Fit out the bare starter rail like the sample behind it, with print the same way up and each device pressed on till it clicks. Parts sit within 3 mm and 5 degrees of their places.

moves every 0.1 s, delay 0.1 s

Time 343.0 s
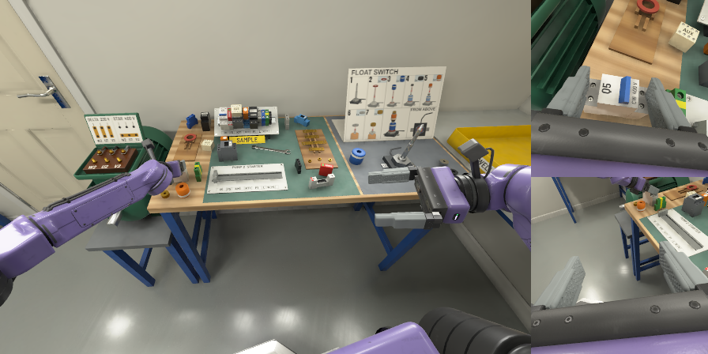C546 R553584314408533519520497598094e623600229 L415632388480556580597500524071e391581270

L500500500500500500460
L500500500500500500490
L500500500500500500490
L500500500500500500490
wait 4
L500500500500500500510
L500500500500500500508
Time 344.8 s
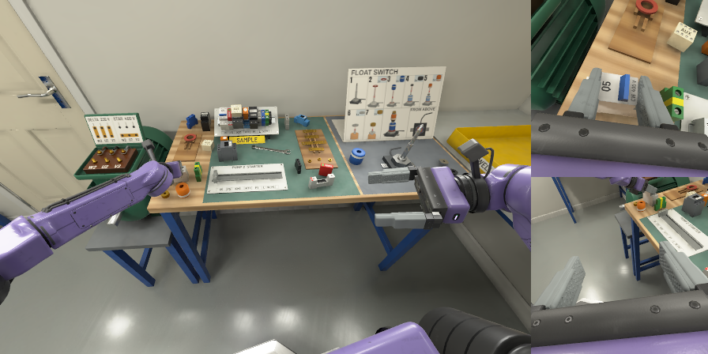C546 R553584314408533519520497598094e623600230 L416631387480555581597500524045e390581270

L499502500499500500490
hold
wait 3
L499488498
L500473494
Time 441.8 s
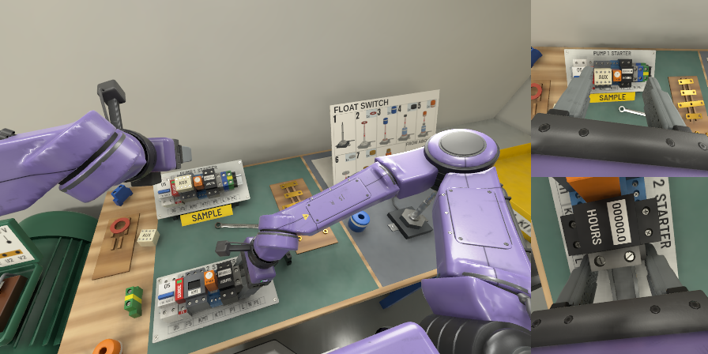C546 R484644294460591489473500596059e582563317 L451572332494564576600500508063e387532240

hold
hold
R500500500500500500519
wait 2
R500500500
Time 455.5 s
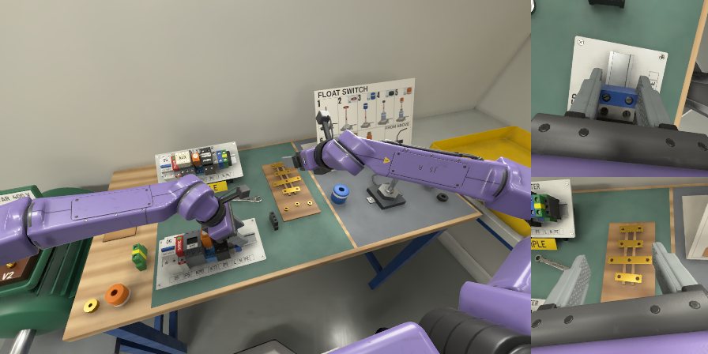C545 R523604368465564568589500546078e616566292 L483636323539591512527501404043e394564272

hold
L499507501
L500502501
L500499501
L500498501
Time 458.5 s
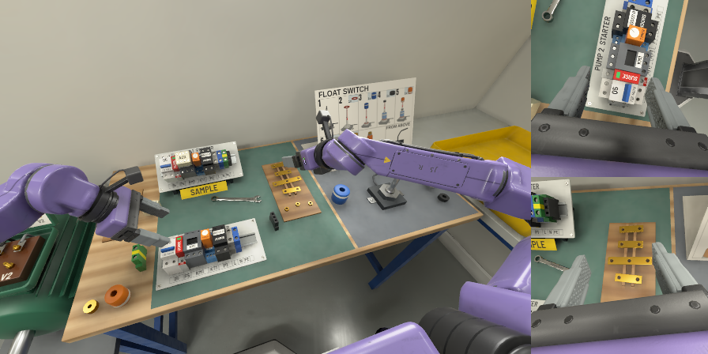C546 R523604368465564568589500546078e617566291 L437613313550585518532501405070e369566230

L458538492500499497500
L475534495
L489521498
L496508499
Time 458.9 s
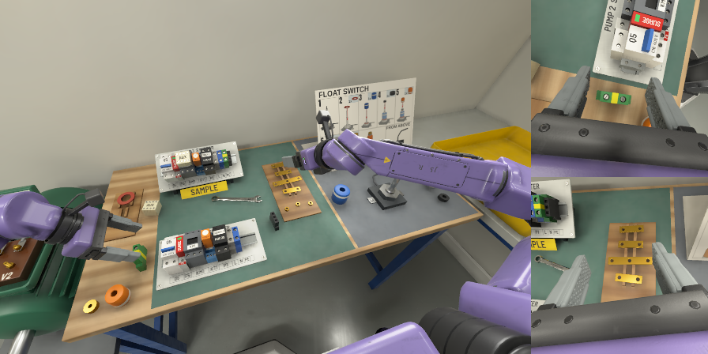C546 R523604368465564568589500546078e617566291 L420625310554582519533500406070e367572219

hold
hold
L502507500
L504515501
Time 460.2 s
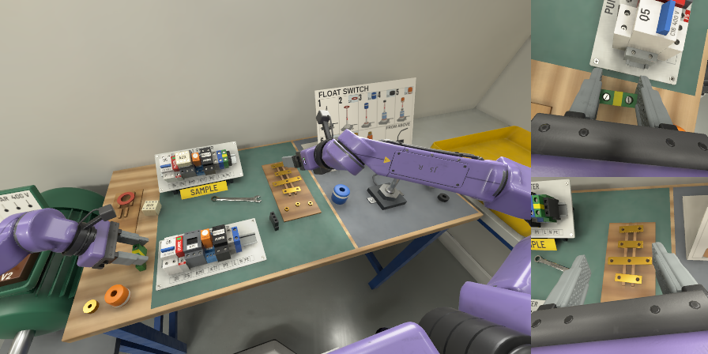C546 R523604368465564568589500546078e617566291 L420636310554582520533501406043e367574220

L504467508
L510450517
L518444526
L533450534
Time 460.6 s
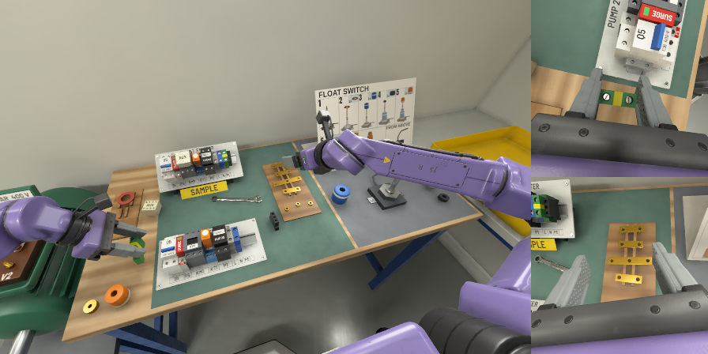C546 R523604368465564568589500546078e617566292 L422627313554582519533501406043e367571223

L547464538500501500500
L559479537
L565490535501502499500
L569497528e526494552
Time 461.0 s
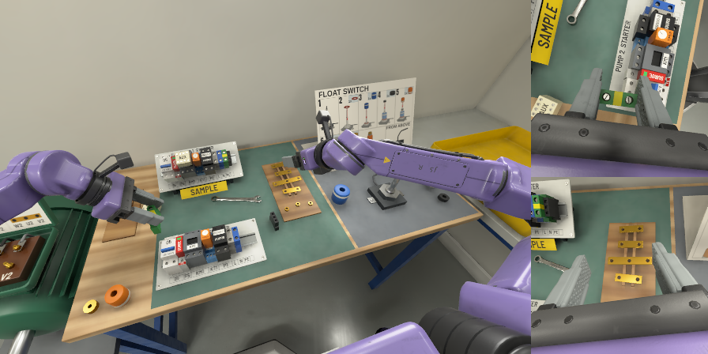C546 R523604368465564568589500546078e617566291 L437612326554582518532500405043e372563240

L571500522501502499500e529496549
L573500512e530496543
L574502503500502500500
L573507493
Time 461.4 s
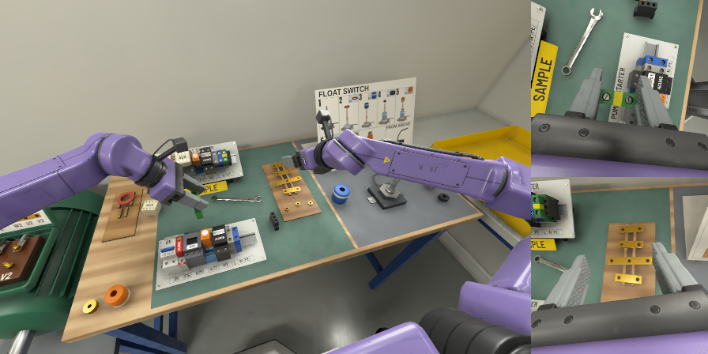C546 R523604368465564568589500546078e617566291 L463611334554582517530500404043e382560258

L567516485501502500500
L550532476501501499500
L530545472
L511547477
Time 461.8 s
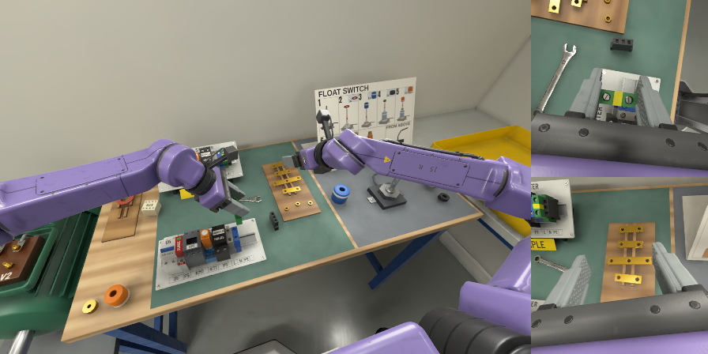C546 R523604368465564568589500546078e616566291 L487616330554582516528501404043e392559269

L500540486
L497524494
hold
hold
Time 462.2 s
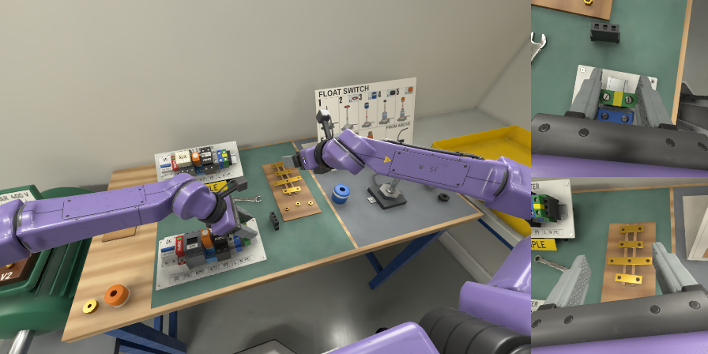C546 R523604368465564568589500546078e617566291 L490631324555582516528500404043e392565270

hold
hold
L495502498500501500500
L492503496
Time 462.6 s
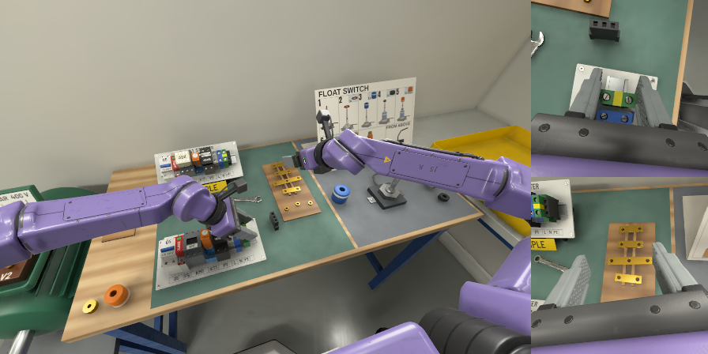C546 R523604368465564568589500546078e617566291 L490631324555582516528500404043e392565270

L492505496
L495505498
L498507500
L498509500499500501500
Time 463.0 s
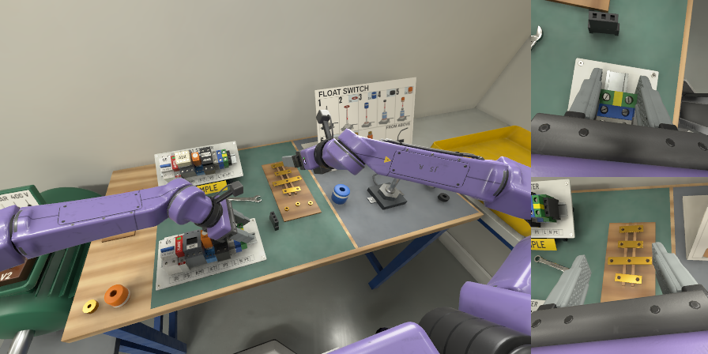C546 R523604368465564568589500546078e617566291 L488632323556582516527501404043e390566269

L498507500
hold
L498502499
hold
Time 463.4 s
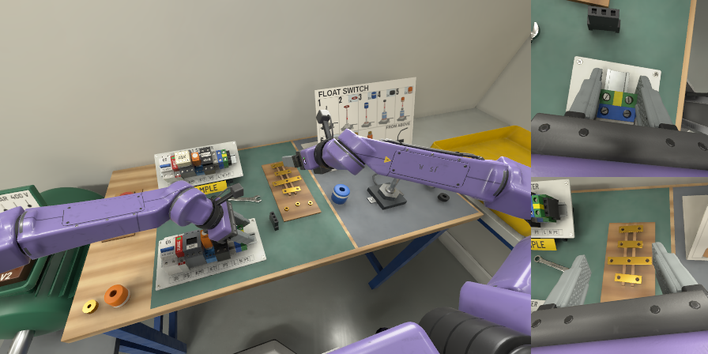C546 R523604368465564568589500546078e616566291 L487635323555582516527500404043e390567269

hold
L498505499
L498508499
L498511499
L498514500
hold
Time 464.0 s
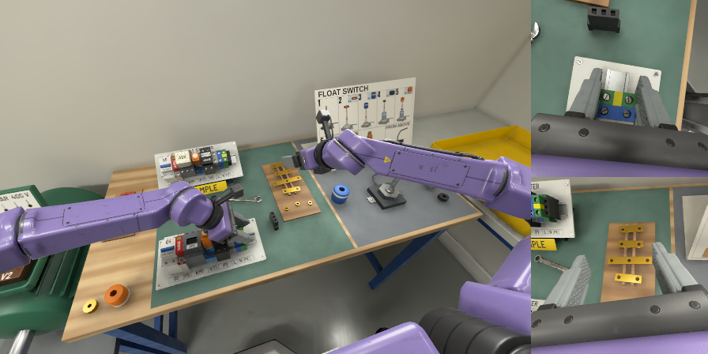C545 R523604368465564568589500546078e616566292 L487635324555582516527501404043e390567270

hold
L498508500
L499502500
L499500500
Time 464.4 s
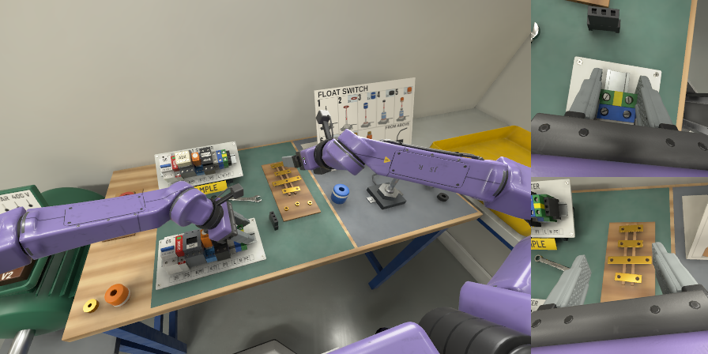C545 R523604368465564568589500546078e616566292 L487635324555582516527501404043e390567270

L499498500
hold
hold
hold
L500500500500500500500
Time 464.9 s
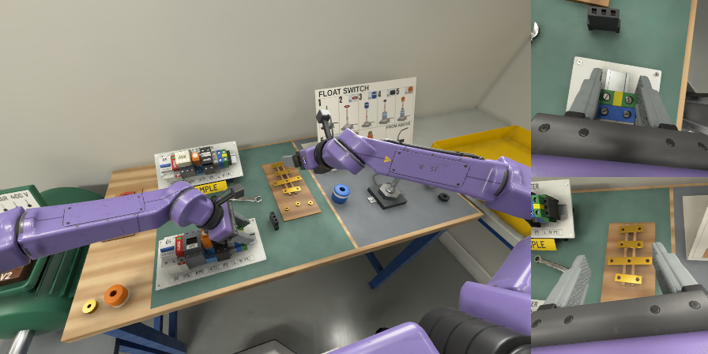C546 R523604368465564568589500546078e617566291 L488635323555582516527501404043e390567269

hold
hold
hold
L500500500500500500519
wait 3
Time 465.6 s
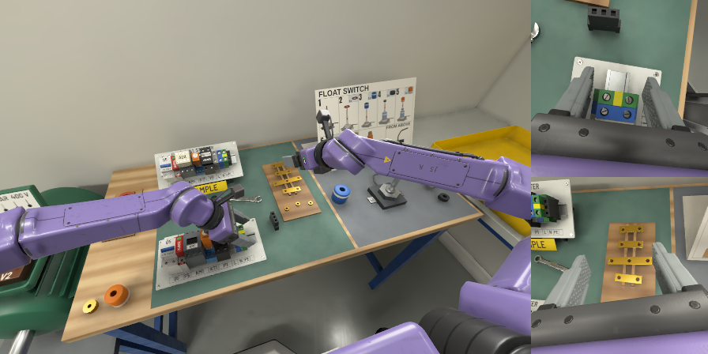C546 R523604368465564568589500546078e617566291 L488635323555582516527501404062e391567269

R500500499500499500488 L500499499
R495505493498491498500 L499487499
R490512485495479496500 L498470500500499500500
R486517478492470494500 L492454503500491499500
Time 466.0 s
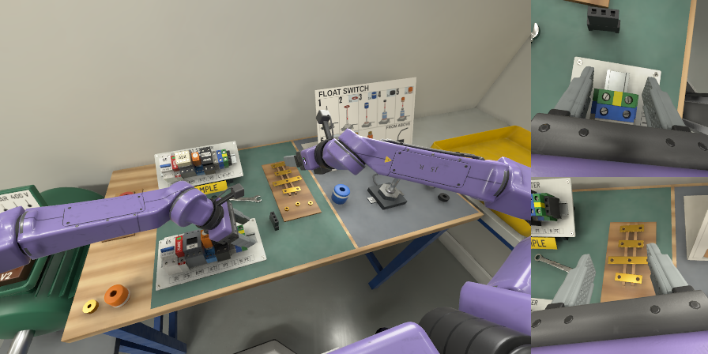C546 R523604367463565566587500549066e617566291 L488634323555582516527501404062e390566269

R486519475492466494500 L485446505501481497500
R486519474493465493500 L477443506502473495500
R486519473494465492500 L474444507503470494500
R486519473495465490500 L472446508503469495500
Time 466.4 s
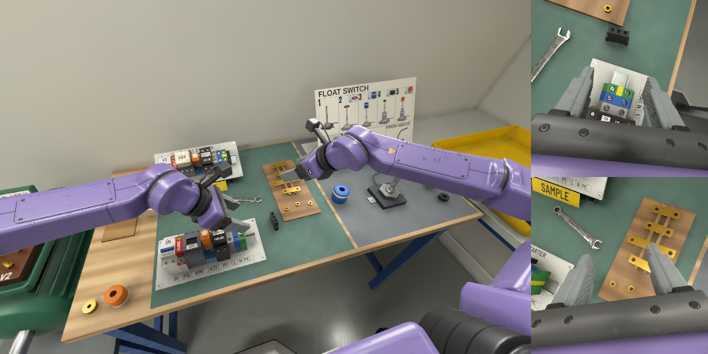C546 R518611359447574541561500579066e617567291 L483615325553580528545501411062e386557261

R488520473495464489500 L472447508503469495500
R489520474496464489500 L472447508504469496500
R490519475498464490500 L472447508505469496500
R490519475500465490500 L471446507505468497500
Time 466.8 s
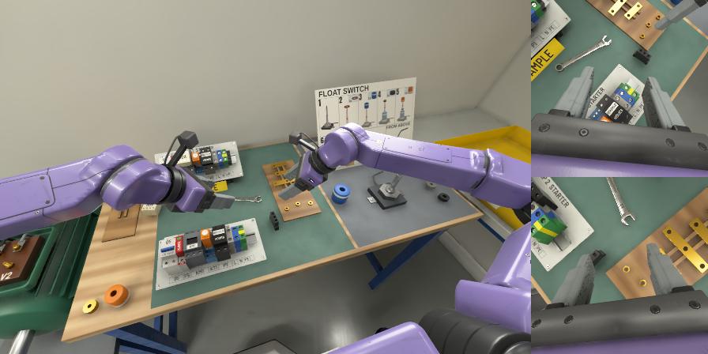C546 R513619349445583511520500598066e612565296 L472595328543575551576500436062e381548250

R491520476501465489500 L470446506505468497500
R493522479501469490500 L469446506505468498500
R495523484501475492500 L469446506506469499500
R497518490501485496500 L470448506506470499500
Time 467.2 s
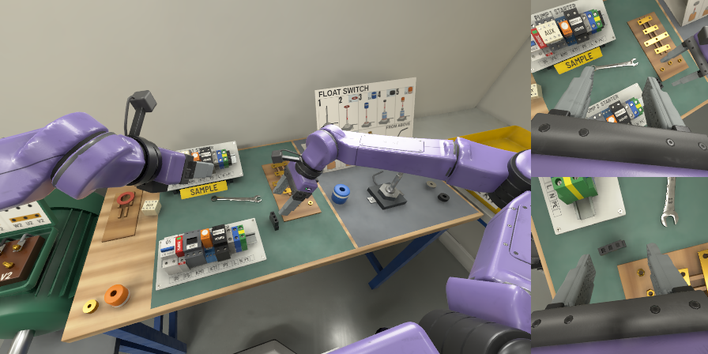C546 R510626341457590490476500597066e604562304 L461575330521569569596500471062e383539242

R499509495 L473452505505472500500
L482466503503480500500
L491483501
hold
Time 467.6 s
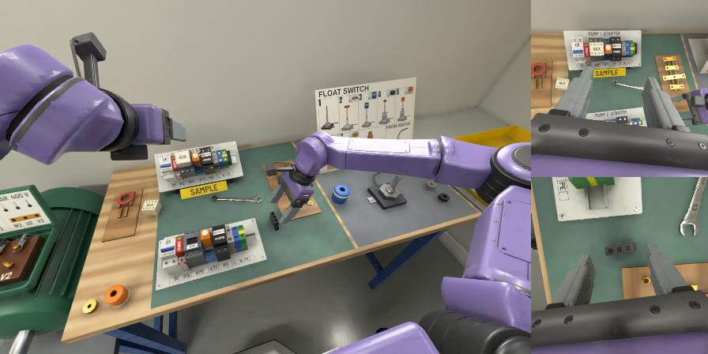C546 R509631338462591485464500593066e601562306 L451557332495564576600500507062e388529238

hold
hold
R499506500500500499500
R498513499
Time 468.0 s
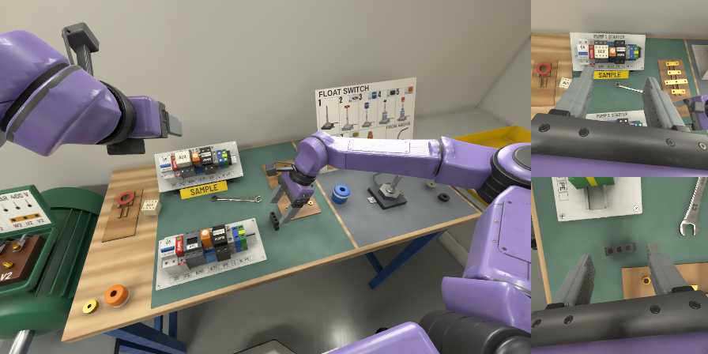C546 R509631338462591485464500593066e602562306 L451556332494564576600500508062e389529237

R498517499
R498517500
R499516500
R500515500
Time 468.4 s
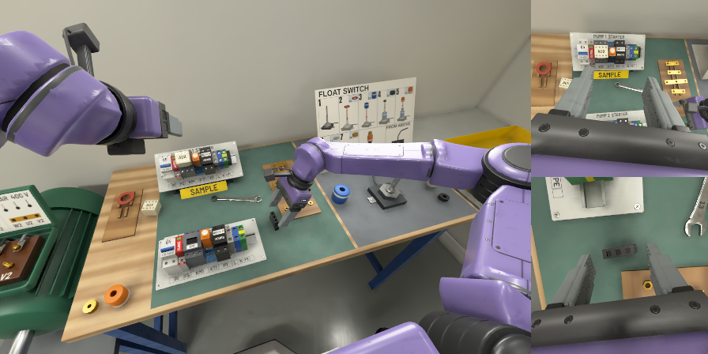C546 R508636338463592485464500593066e600563308 L451556332494564576600500508062e389529237

R501511500
R501507500
R500503500
hold
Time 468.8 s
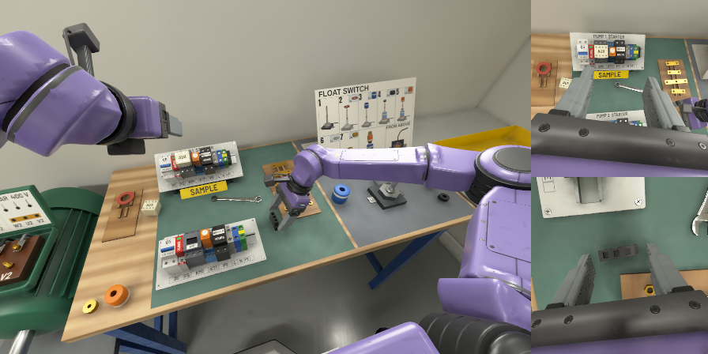C546 R508641338463592485464501593066e599565308 L451556332494564576600500508062e389529238

R500500500501500500500
R500499500501500500460
R500499500500500500460
R500500500500500500460
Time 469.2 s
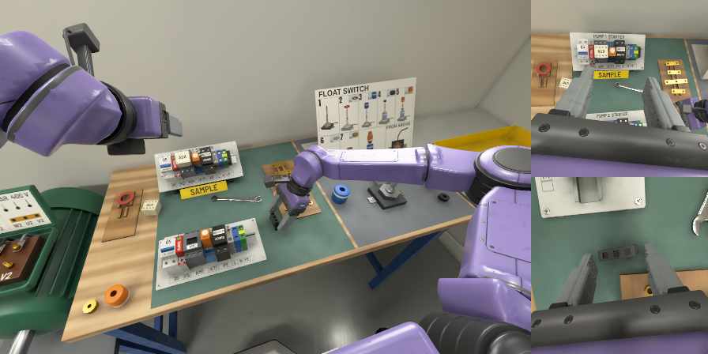C546 R508641338463592486464500593045e600565308 L451556332494564576600500507062e389529238

R500500500500500500490
R499498500500500500490
R497489498500500500490
R493479494500501500500
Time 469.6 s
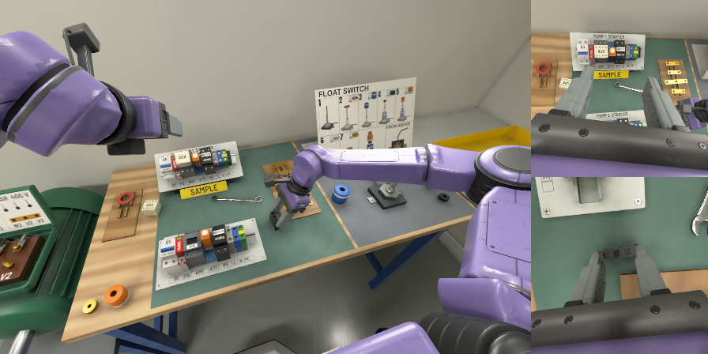C546 R508640338463592486464500593039e600565308 L451556332494564576600500508062e389529238

R480477483500503500500
R467481473500505500500 L500500499
R459488468500506500500e481493511
R461493470500506500500
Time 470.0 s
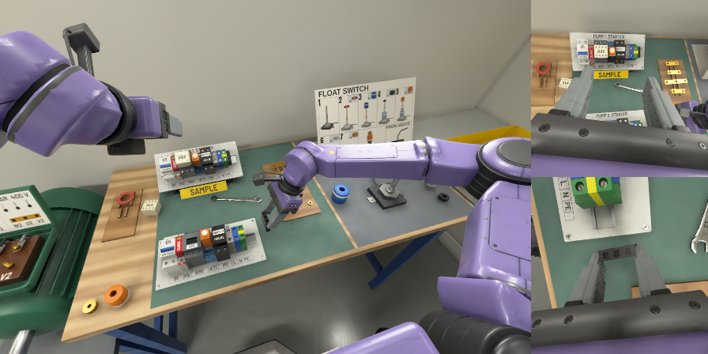C546 R500633331462592487468500595039e597561309 L451556332494564576600500508062e388529238

R473504479
R485514489500502501500
R495514497
hold
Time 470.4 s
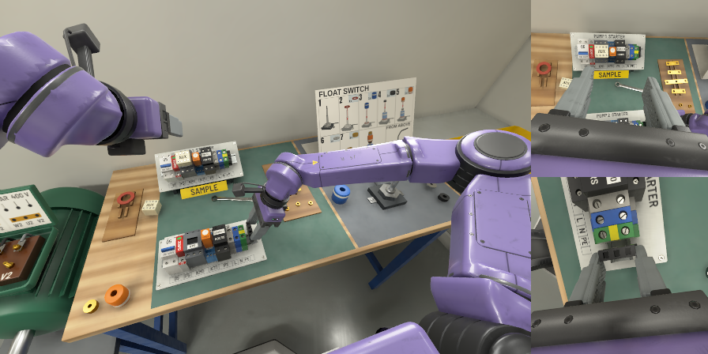C546 R491635324462592489472500596039e591560313 L451557332494564576600500508062e389529238

hold
hold
hold
R496502498
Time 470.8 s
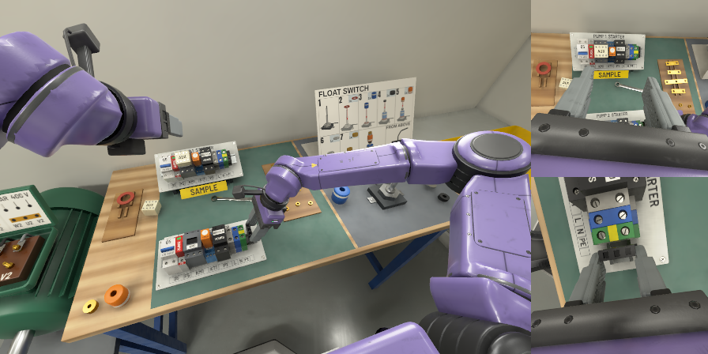C546 R490636324461592489473500596039e590561313 L451556332494564576600500508062e389529238

R493504497499501500500
R493505497
R496505499
R498507500
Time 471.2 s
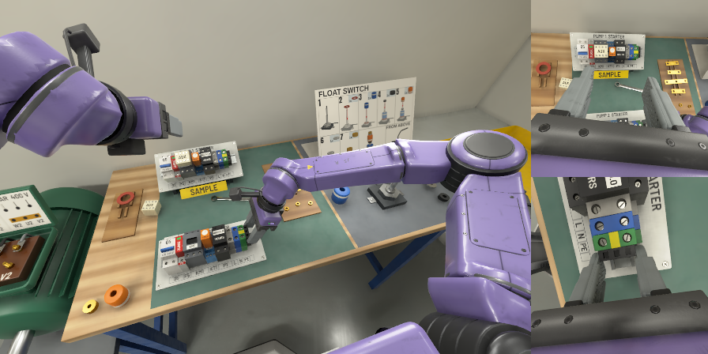C546 R489637323461592489473501596039e588562314 L451557332494564576600500508062e388529237

R498510499
R498508499
hold
hold
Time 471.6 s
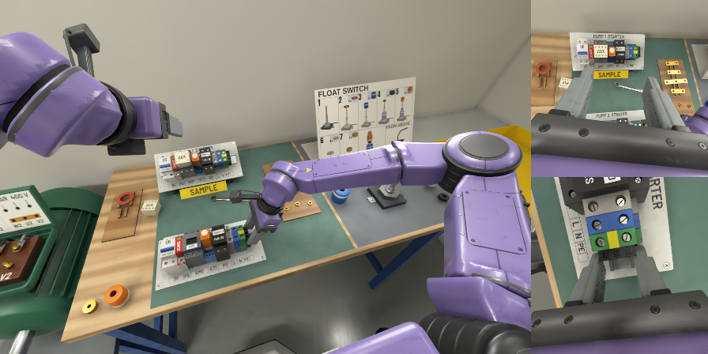C546 R488639323461592489473500596039e588562315 L451556332494564576600500508062e388529238

R498505499
R498508499
R498511499
R498514499500500500500
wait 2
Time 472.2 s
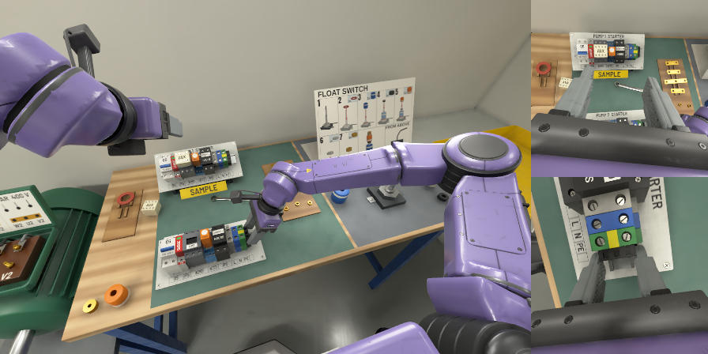C545 R488640324460591489473499596039e588563315 L451556332494564576600500508062e388529238

hold
R499507499
R499502500
R500499500
R499498500
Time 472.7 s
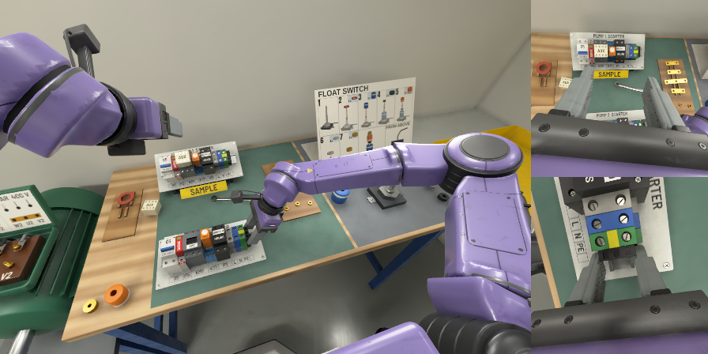C546 R488639324460591489473500596039e588563315 L451557332494564576600500508062e388529238

hold
R499497500
hold
hold
R499500500500500500500
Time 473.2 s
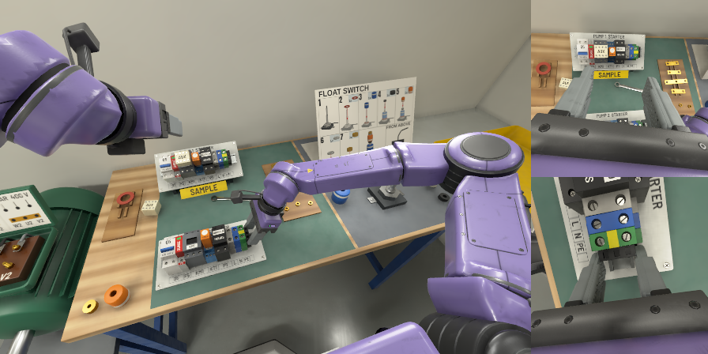C546 R489639323460591489473500596039e588563314 L451556332494564576600500508062e388529237

hold
hold
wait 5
R500500500500500500519
hold
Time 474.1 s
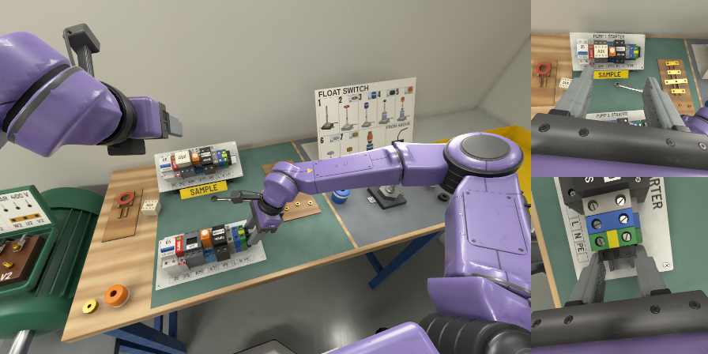C546 R489640323460591489473500596039e588563314 L451556332494564576600500508062e388529238

hold
R500500500
R500496500 L499503501500501500503
R500483500 L493513504499508500500
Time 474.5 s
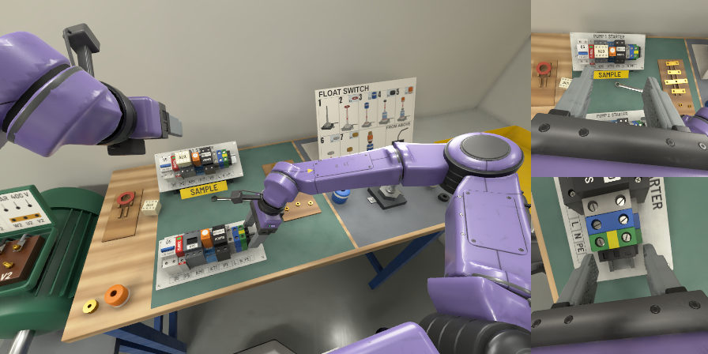C546 R489640323460591489473500596058e589563314 L451556332494564576600500508062e389529238

R502469502500502501500 L485526508498516500500
R508463511499511503500 L477537511496524500500
R515465521499520506500 L474544512495528501500
R521472530499527509500 L473547512495530501500
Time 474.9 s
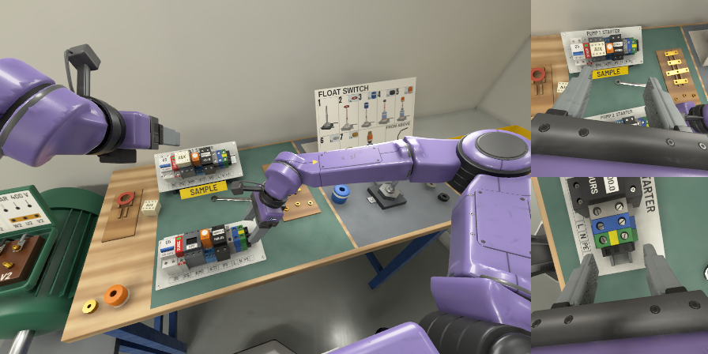C546 R490631325459591491477499597058e592560312 L446564334507566574600500490065e381537236

R525478534499530510500 L473548512496531502500
R526481536500531510500 L473549512496531502500
R526481536502531510500 L471548511496531502500
R526481536503531510500 L470548511496531503500
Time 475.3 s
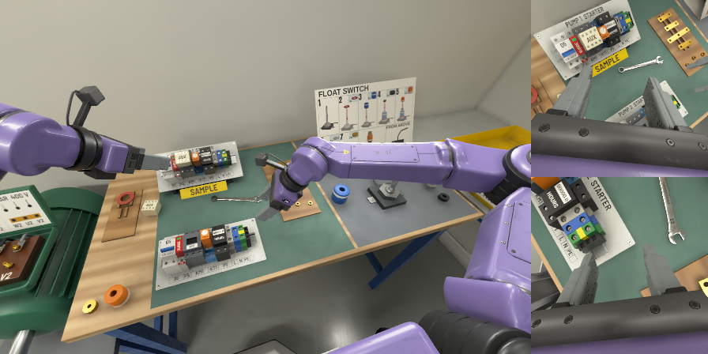C546 R498621337448585507514500599058e604561304 L436582339533571562588500453065e373552234

R527481536504531510500 L470548511497531504500
R528481536505531509500 L471548510497531504500
R529481537506531508500 L471548510497531504500
R529481537506531508500 L470548510498531505500
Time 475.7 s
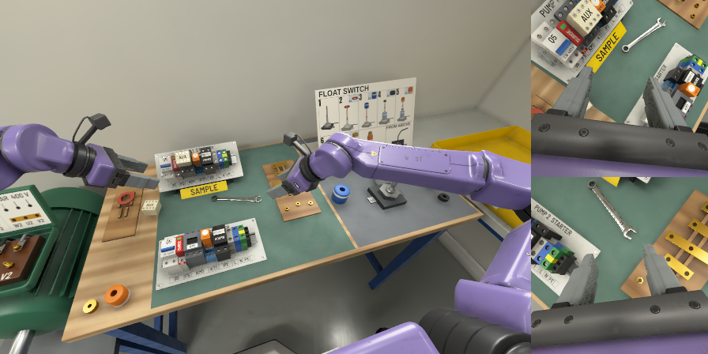C546 R508614350445577533552500586058e614565295 L425600343551576542564500423065e372561240

R529481536507531507500 L469548510499531505500
R530481535508530506500 L468548510499530505500
R527482530508527505500 L470546510499528505500
R518488520505518503500 L476542508500523504500
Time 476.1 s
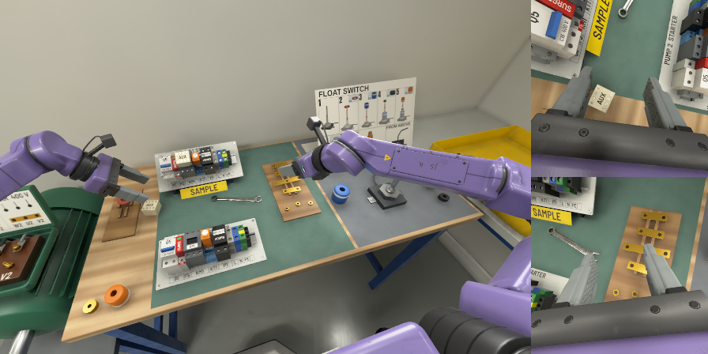C546 R521606365459567562583500556058e617566291 L412620347559580515525500403065e380568257

L483535505500516503500
L491521502501508502500
L496509501501503502500
hold
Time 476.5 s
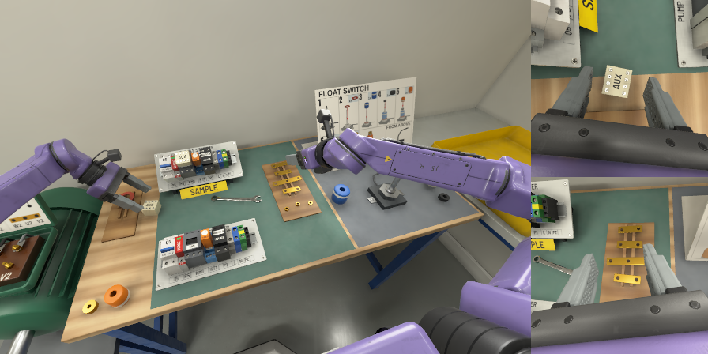C546 R524604368465564568589500546058e617566291 L407631348558581503506500400065e385572264

hold
hold
hold
L500501500
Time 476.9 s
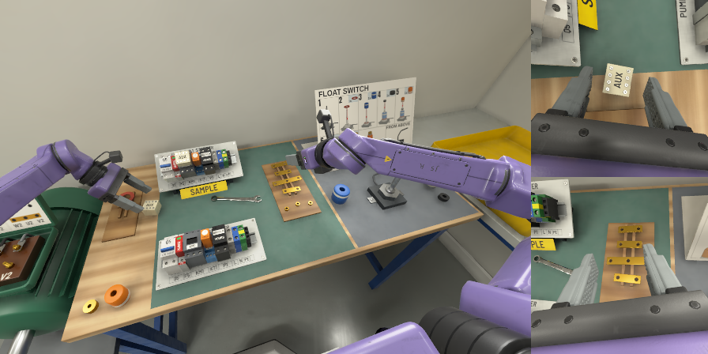C546 R524604368465564568589500546058e617566291 L406632349557582504506501400065e385572265

L503506500500501500500
L506513500499502500500
L505517500
L502518500
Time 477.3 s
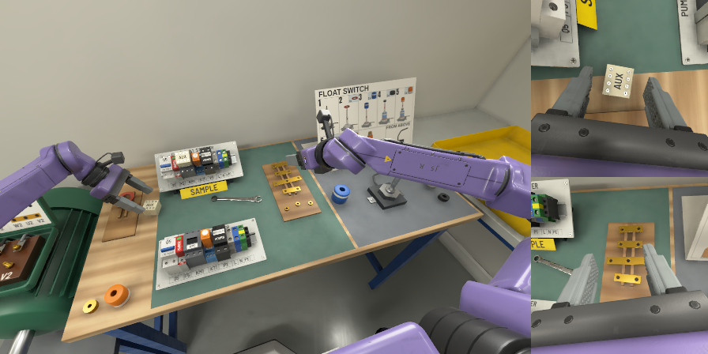C546 R524604368465564568589500546058e617566291 L408635349557582502504500400065e387574266

L501516500
L500515500
L500511500
L500507500500500500460
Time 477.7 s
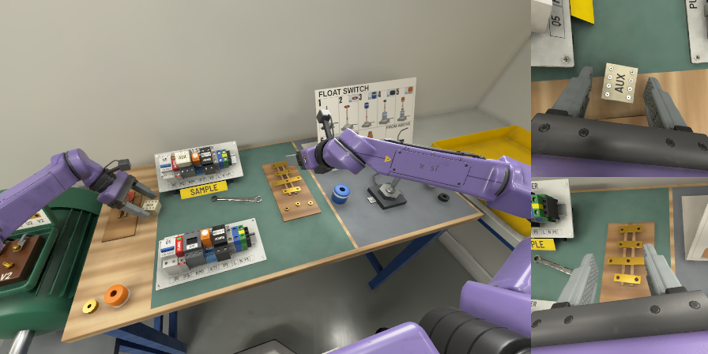C546 R524604368465564568589500546058e617566291 L408640349557582502504500400065e387576267

L500503500500500500460
L500501500500500500460
L500500500500500500490
L501498499500500500490
